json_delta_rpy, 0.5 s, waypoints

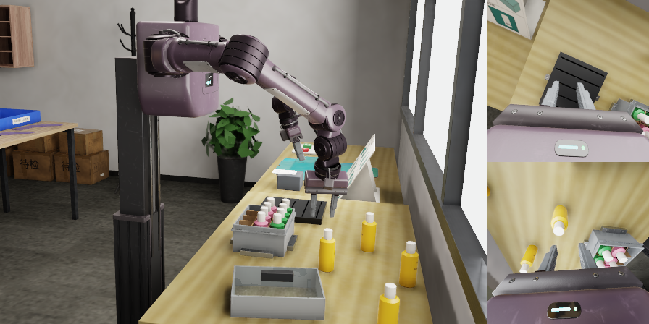R 502 -138 165, -7 28 -96, -97 -23 1, 42. L 368 364 208, 32 10 -94, 33 -95 1, 35. Base. Camera 621 -1544 624, -23 95 -23, 97 24 2

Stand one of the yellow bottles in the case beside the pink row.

{"right": {"position": {"x": 19.0, "y": -12.3, "z": -16.1}, "rotation": {"roll": 3.1, "pitch": 0.6, "yaw": -5.4}}, "left": {"position": {"x": -0.3, "y": 0.0, "z": 0.0}, "rotation": {"roll": 0.1, "pitch": 0.0, "yaw": 0.0}}, "base": {"forward": -0.1, "left": -0.2, "turn_left": 0.0}}
